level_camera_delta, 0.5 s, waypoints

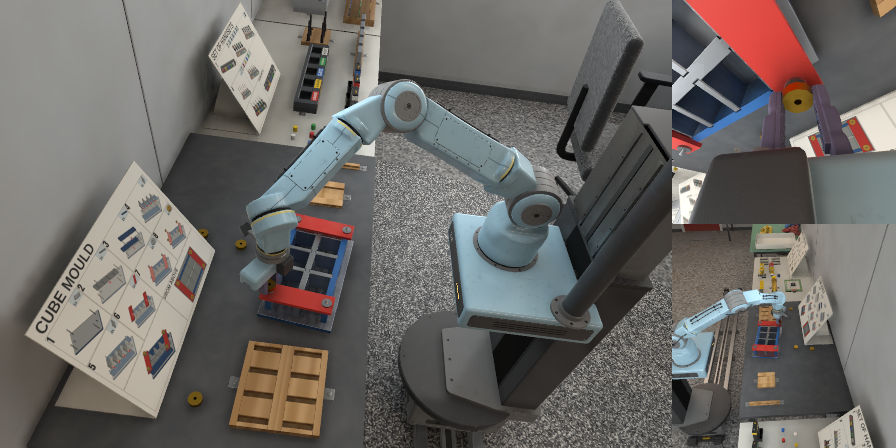R -57 832 632, 1 100 -1, -57 0 -82, 25. Base. Camera 928, 7 71 70, 100 -10 0

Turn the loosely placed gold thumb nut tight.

R506500489502622499475 B500500500
